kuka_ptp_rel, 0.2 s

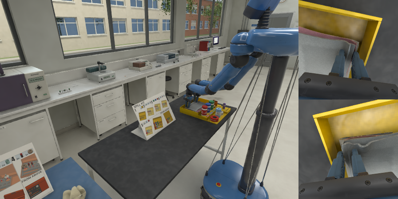R joints -1 21 71 0 -88 -90, 573 -211 51, 6 0 -100, -100 0 -6, 22. L joints -27 33 51 -2 -81 -62, 571 -32 51, 6 1 -100, 100 0 6, 20. Torso joints 816. Base. Camera -241 1429 832, 63 -67 -39, -74 -67 -3

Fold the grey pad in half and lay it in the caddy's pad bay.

R: PTP_REL {A1 0.00, A2 -0.36, A3 2.92, A4 -0.01, A5 -2.50, A6 -0.01}
R: GRIP(21.5)
L: PTP_REL {A1 -0.09, A2 -1.18, A3 4.42, A4 -0.04, A5 -2.87, A6 -0.02}
L: GRIP(21.5)
